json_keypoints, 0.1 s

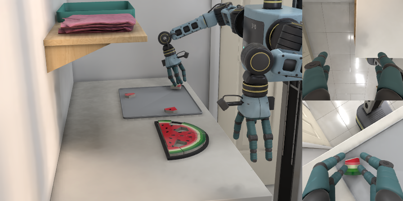R 277 -525 47, -29 17 -94, 51 86 0, 33, tips 19 -24 131, 19 25 131, -19 20 134, -19 -20 134. L 282 479 162, 0 0 -100, 0 -100 0, 112, tips 19 66 131, 19 -66 131, -19 -66 131, -19 66 131. Base. Camera 637 1389 602, -11 -94 -32, -99 12 -2
{"right": {"points": [311.9, -546.2, 160.0, 263.5, -548.1, 47.1, 290.4, -502.8, 47.1], "thumb": [18.6, -24.2, 131.1], "index": [18.6, 24.7, 130.9], "middle": [-18.6, 19.9, 134.1], "ring": [-18.6, -20.4, 134.1]}, "left": {"points": [281.9, 478.8, 282.3, 281.6, 412.9, 162.3, 281.6, 544.6, 162.3], "thumb": [18.6, 66.1, 131.0], "index": [18.6, -66.1, 131.0], "middle": [-18.6, -66.1, 131.0], "ring": [-18.6, 66.1, 131.0]}, "base": [0.0, 0.0, 0.000]}

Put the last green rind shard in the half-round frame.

{"right": {"points": [323.6, -522.0, 180.5, 276.3, -532.7, 67.6, 294.5, -483.2, 67.6], "index": [18.6, 24.8, 130.8], "middle": [-18.6, 7.0, 130.9], "ring": [-18.6, -6.6, 130.2]}, "left": {"points": [281.6, 479.1, 282.3, 281.4, 413.2, 162.4, 281.4, 544.9, 162.3]}}
